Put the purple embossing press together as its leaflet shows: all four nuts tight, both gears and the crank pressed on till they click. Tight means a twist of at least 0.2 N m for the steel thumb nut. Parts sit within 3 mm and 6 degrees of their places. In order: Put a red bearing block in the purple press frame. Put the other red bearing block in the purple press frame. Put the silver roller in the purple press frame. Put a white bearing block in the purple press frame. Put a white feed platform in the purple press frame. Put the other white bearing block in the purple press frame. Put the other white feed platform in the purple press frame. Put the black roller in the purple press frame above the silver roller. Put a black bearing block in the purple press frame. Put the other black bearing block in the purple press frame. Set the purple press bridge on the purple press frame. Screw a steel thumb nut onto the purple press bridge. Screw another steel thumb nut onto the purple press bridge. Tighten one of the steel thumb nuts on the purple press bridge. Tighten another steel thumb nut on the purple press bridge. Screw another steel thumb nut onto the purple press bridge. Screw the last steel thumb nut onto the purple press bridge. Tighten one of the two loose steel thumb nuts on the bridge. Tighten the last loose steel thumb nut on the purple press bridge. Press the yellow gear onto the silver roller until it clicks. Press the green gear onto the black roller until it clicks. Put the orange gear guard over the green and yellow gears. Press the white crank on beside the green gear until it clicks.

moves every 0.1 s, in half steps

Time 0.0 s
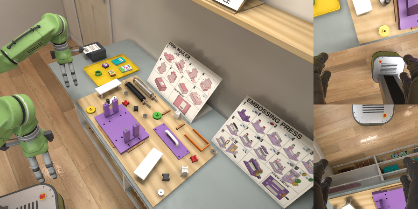C548 R423665333500600500460500592126t518426647i518574647m482574647r482426647e371630283 L412665443500600500540500408126t518574647i518426647m482426647r482574647e355622394

R499500497 L499498497
B503501502
B509503506
B518507511
B528511517
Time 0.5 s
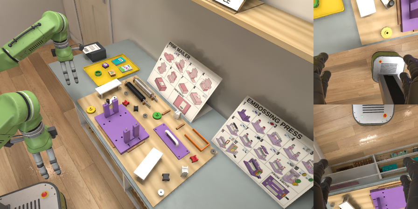C548 R426665338500600500458500591126t518426647i518574647m482574647r482426647e375630287 L412664448500600501542500409126t518574647i518426647m482426647r482574647e357622397

B537514522
R505502508 B543516526
B548518530
B552520532
B554521533
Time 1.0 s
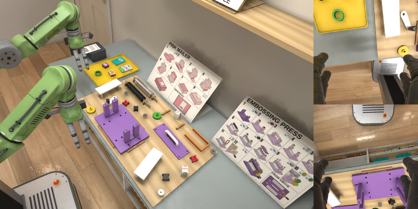C548 R443665368500600500449500586126t518426647i518574647m482574647r482426647e395630309 L417665476500600500551500414126t518574647i518426647m482426647r482574647e366622418

B554521533
B552520532
R496498499 L496498499 B549519531
B544517528
B539515523
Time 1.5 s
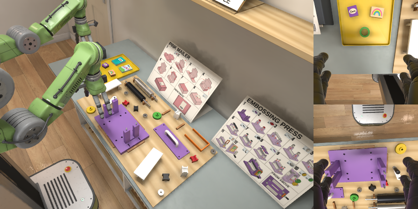C548 R456665402500600499439500580126t518426647i518574647m482574647r482426647e415630338 L418666506500600500560500420126t518574647i518426647m482426647r482574647e374622442

B531512519
B522508514
B513504508
hold
hold
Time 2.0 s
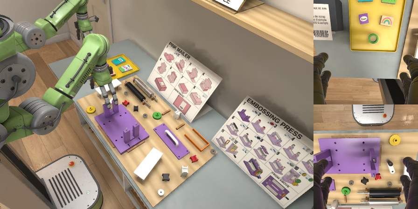C548 R459665412500600500437500577126t518426647i518574647m482574647r482426647e422630349 L417665515500600500563500423126t518574647i518426647m482426647r482574647e376622452

hold
hold
hold
hold
hold
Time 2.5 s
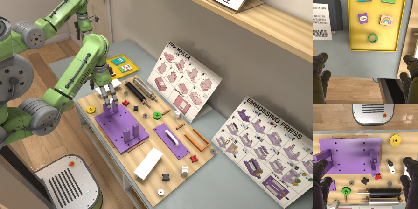C548 R459665412500600500437500577126t518426647i518574647m482574647r482426647e422630350 L417665515500600500563500422126t518574647i518426647m482426647r482574647e377622452

hold
hold
hold
R499502497 L499502497
R500514500e501514503 L500514500e501514503
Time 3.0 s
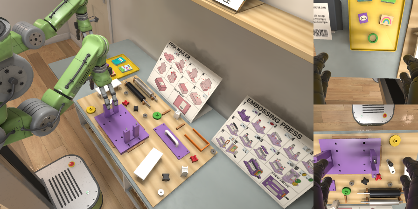C548 R459666411500600500437500577126t518426647i518574647m482574647r482426647e422630350 L417666515500600500563500422126t518574647i518426647m482426647r482574647e377622452

R500530500e501530503 L500530500e502530501
R501542498e500542500 L501542498e500542500
R499542497e500544500 L499540497e500542500
R499534497e502536501 L499532497e502538501
R499518497e501522503 L499516497
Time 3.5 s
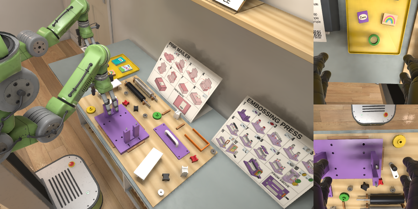C548 R459675412500600500437500577126t518426647i518574647m482574647r482426647e422640350 L417675515500600500563500423126t518574647i518426647m482426647r482574647e377632452

R499504497 L499504497
hold
hold
hold
R525502494501482498500t500501500i500499500m500499500r500501500 L509496486t500499500i500501500m500501500r500499500
R555506490501464496500t500507500i500494500m500494500r500506500 L522494474t500493500i500507500m500507500r500493500
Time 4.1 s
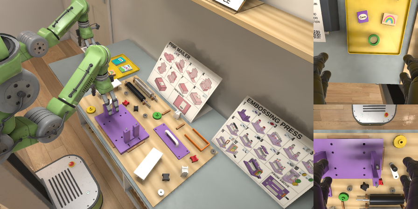C548 R461676411501600500433501574126t518426647i518573647m482573647r482427647e422641350 L418676514500600500563500423126t518574647i518426647m482426647r482574647e377632452

R581510487500454496500t500512500i500488500m500488500r500512500 L536504460505498498500t500488500i500512500m500512500r500488500
R599512485500450494500t500511500i500489500m500489500r500511500 L545516448509494493500t500489500i500511500m500511500r500489500
R607514482500450494500t500508499i500490499m500490499r500510499 L549528441512492490500t500491500i500511500m500511500r500489500
R606516477498450493500t500506500i500489500m500489500r500511500 L550532440513490488500t500494500i500511500m500511500r500489500
R604518477497448490500t500505500i500489500m500489500r500511500 L551536438514488486500t500496500i500511500m500511500r500489500
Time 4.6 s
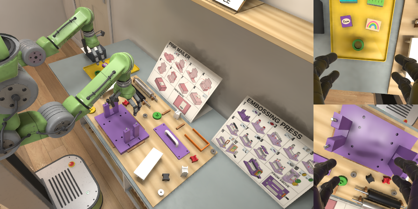C548 R486680408504600500407503538098t518442647i518556647m482556647r482444647e432641356 L430681501506599509568502426098t518558647i518444647m482444647r482556647e376638441

R604520477497446490500t500506500i500488500m500488500r500512500e522502510 L549536437514486484500t500495500i500511500m500511500r500489500e483544453
R603522474497444490500t500507500i500489500m500489500r500511500 L551534438514488484500t500493500i500511500m500511500r500489500
R605522470496442492500t500508500i500488500m500488500r500511500 L551530438514488486500t500492500i500511500m500511500r500489500
R603522468496438492500t500508500i500488500m500488500r500512500 L552526438511490487500t500491500i500511500m500511500r500489500
R600526464495434490500t500509500i500488500m500488500r500512500 L555526437511490487500t500491500i500512500m500512500r500488500
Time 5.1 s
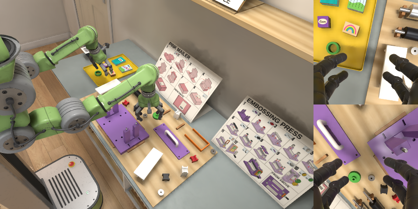C548 R515686401509600500402509485069t518453647i518538647m482538647r482461647e445639360 L445689486517596523576502435071t518547647i518461647m482461647r482539647e371647430

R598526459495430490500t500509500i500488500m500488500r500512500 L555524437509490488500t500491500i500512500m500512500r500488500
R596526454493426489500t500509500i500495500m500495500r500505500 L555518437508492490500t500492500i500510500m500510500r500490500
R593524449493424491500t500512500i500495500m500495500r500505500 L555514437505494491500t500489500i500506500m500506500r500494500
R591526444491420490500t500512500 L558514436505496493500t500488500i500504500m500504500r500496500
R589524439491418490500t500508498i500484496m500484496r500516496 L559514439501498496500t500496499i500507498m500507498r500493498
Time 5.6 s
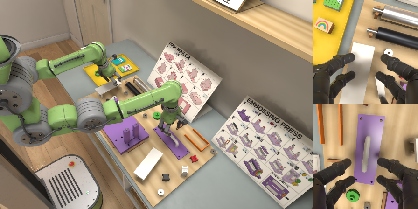C548 R538693390514599502429511431044t518468647i518528647m482528647r482472647e460637359 L459694471522593531580501441044t518533647i518473647m482473647r482527647e374649426

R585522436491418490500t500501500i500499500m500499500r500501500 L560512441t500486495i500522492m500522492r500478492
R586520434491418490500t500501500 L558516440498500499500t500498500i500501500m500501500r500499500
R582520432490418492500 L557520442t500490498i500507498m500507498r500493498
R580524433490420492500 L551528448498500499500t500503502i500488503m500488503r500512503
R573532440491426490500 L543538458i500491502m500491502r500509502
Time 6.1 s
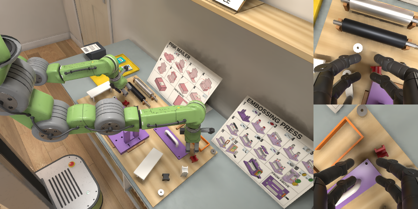C548 R564700371517598506504505400037t518473646i518526647m482526647r482474647e478631354 L477700454522593531581501441022t518521645i518484644m482484644r482516644e387648424

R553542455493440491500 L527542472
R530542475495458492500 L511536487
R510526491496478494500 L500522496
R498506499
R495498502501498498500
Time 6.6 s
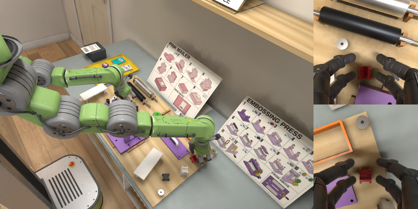C548 R573709365519598507536500407037t518473646i518526647m482526647r482474647e486629351 L481708450522593531581500441035t518525646i518475646m482475646r482525646e390649423

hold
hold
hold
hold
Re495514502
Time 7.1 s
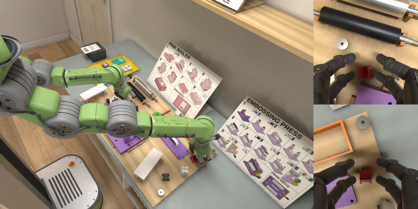C548 R573709365519598508536500407037t518473646i518526647m482526647r482474647e486629351 L481708450522593531581500441035t518525646i518475646m482475646r482525646e390649423

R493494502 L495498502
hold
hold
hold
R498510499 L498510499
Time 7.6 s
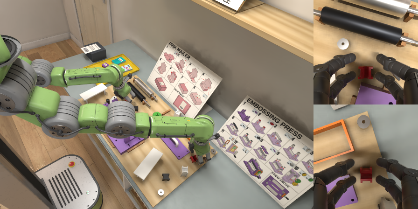C548 R572709365519598508536500407037t518473646i518526647m482526647r482474647e485630351 L481708450522593531581500441035t518525646i518475646m482475646r482525646e390649423

R498522499499500497500 L498522499
R496526500e504516501 L497526501e504502501
R496522500 L497522501
L497512501
R496500499500500500500
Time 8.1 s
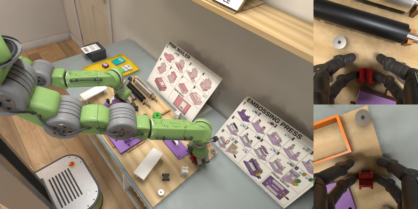C548 R573714365520598507536500407037t518473646i518526647m482526647r482474647e486632351 L481714450522593531581500441035t518525646i518475646m482475646r482525646e390650423

hold
hold
R497500501t500502500i500497500m500497500r500503500 L498500499t500498500i500502500m500502500r500498500
R497502501t500504500i500495500m500495500r500506500 L498502499t500495500i500504500m500504500r500496500
Rt500504500i500495500m500494500 Li500504500m500504500r500496500
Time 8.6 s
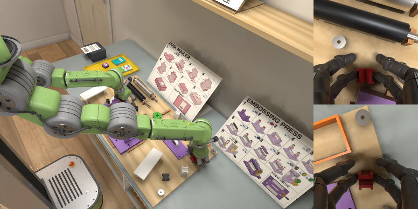C548 R573715365520598507536500407032t518475646i518524647m482524647r482476647e486632351 L481714450522593531581500441031t518523646i518476646m482476646r482524646e390650423

Rt500504500i500494500m500495500r500506500 Lt500495500i500504500m500504500r500496500
Rt500504501m500496500 Lt500496500i500504500m500504500r500496500
R496498499t500502501i500499500m500499500r500501500 L496496500t500497500i500504500m500504500r500496500
R496486500t500505498i500490496m500489496r500510496 L493472502t500493498i500511497m500511497r500489497e499502502
R493470502t500512495i500481492m500479492r500520492e489504500 L488442504t500484493i500523490m500523490r500477490e493494502
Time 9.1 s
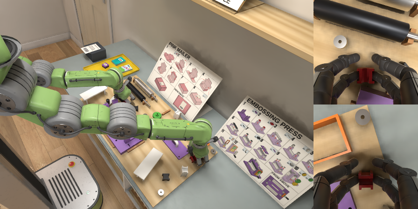C548 R573714365519598507536500407020t518481647i518517646m482519647r482480647e486632351 L481712450522593530581500441016t518516646i518484646m482482646r482518646e390650423

R485458505501498498500t500501500i500501501m500499500r500502500e479512499 L464430512t500481491i500527486m500529485r500470485e471494502
R472454511503496499500 L432436522499502502500t500507503i500492504m500501501r500499501
R458452521504496500500m500499500 L411450527501504503500i500487506
R449452528505496498500r500503500 L400462527
R443460532503496499500r500504500 L394474523501502503500t500503501
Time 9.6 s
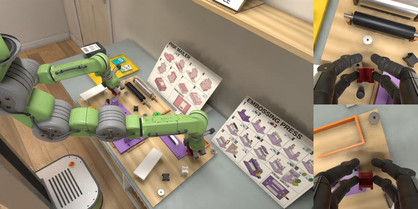C548 R567704368520597510539501408018t518482646i518517647m482520647r482480647e475637351 L466698454523593530580500440013t518516646i518486646m482481647r482519647e374650423

R440466536502496501500i500501500 L391484518
R439472537502496501500m500497500r500504499 L390494509r500497499
R439476539499496502500 L390502502499498502500m500503499r500496499
R437478539497496501500m500496499r500504498 L392514499500496500500
R435476538497494501500r500504498e475502506 L403528496500494500500m500504499r500496499e415514475
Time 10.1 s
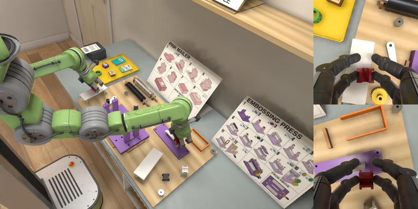C548 R549695379521597511542501409020t518482646i518518647m482520648r482481647e461641353 L435695457523592530580500440017t518517647i518483647m482481647r482518647e347649417

R438478535497496503500m500495498r500504498e460498509 L431546496r500496499e443520481
R443480532497496503500 L463558497499498502500e468518488
R454484526497496503500m500495498r500505499 L485562499m500505498r500496499
R467490520497496503500 L483578500
R484494513m500495498 L483580500m500507499
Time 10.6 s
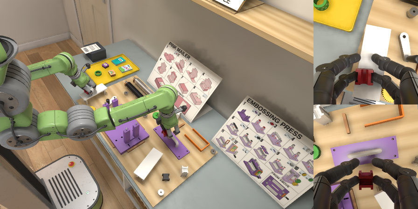C548 R535690385519598510546500411020t518482646i518518647m482519647r482481647e452641355 L428701456525592531581497442018t518517647i518483647m482479645r482517642e340652414

R510506502500502500500m500494498r500506498 L500502504500500500500t500502500i500498500m500506501r500499505
L500500504m500507502
Lt500501500m500507500r500501505
Rr500506498 L497508501502500501500m500507499
R497496497 Lr500501503
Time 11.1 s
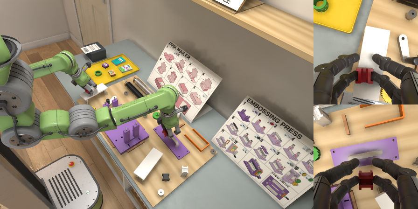C548 R537691386519598509545500411020t518482646i518518647m482519647r482481647e453642355 L429700457525592530581497442021t518518647i518482647m482480648r482516646e340652414

Rr500507498 L494508498m500508498r500502502
Rm500493499 L496506499
Lm500508497r500502501
L498504499r500502501
Rm500493498 L498500499r500503501
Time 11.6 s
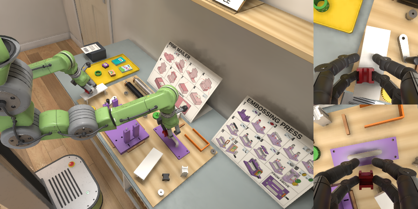C548 R537691385519598510545500411020t518482646i518518647m482519647r482481647e453641355 L428700457525592530581497442021t518518647i518481647m482481647r482518647e340652414

L498500499
Rm500492497r500508497 Lr500501500
hold
L498500499m500505498r500499499
L499486502m500504498r500498499
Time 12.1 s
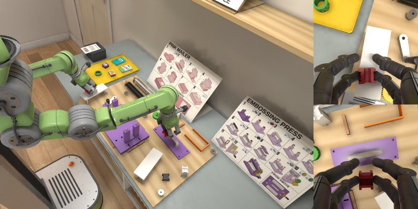C548 R537691385519598510545500411020t518482646i518518647m482519647r482481647e453641355 L428700457525592530581497442021t518518647i518481647m482484646r482521648e340652414

Rm500492497e500498500 L503466503r500497499e512504502
Rr500508498 L524458515500502500500m500502499e537508509
L550464533498504499500r500495498e566506518
Rm500491497r500509498e500496500 L571476550496514499500e584506527
L583490558494528498500m500501500r500495498
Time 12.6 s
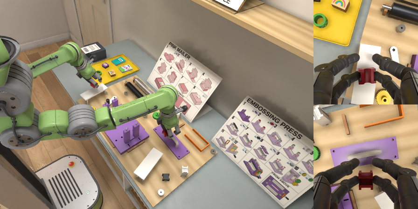C548 R537691385519598510545500411020t518482646i518518647m482519647r482481647e453641355 L438692464527592528578496438021t518518647i518481647m482483646r482521647e352653418

L584510561493538495500r500495499
L582528560492546493500r500495499
Rr500510497 L574548555493544491500r500495499
L563564544495534490500m500502499
L543572529498520493500r500495499
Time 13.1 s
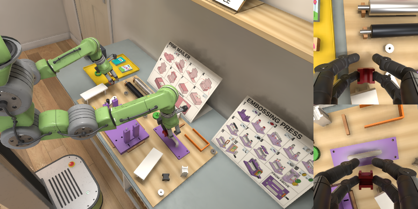C548 R537691385519598510545500411020t518482646i518518647m482519647r482481647e452641355 L458699477537592511553489416021t518518647i518481647m482482647r482519647e372655430

Rm500491497r500510496 L522566515500510496500
L507544505501506496500
L499518497501502496500
Rm500490497 L497504497
hold
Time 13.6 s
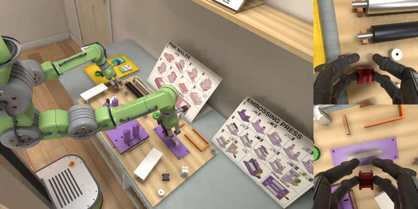C548 R537691385519598510545500411020t518482646i518518647m482519647r482481647e452641355 L463711480540591508546487412021t518518647i518481647m482481647r482518647e374658432

Rr500510497 Lm500504499r500497499
hold
L498502499
L499510497502496501500
Rm500489497 L500516496504494501500m500505499
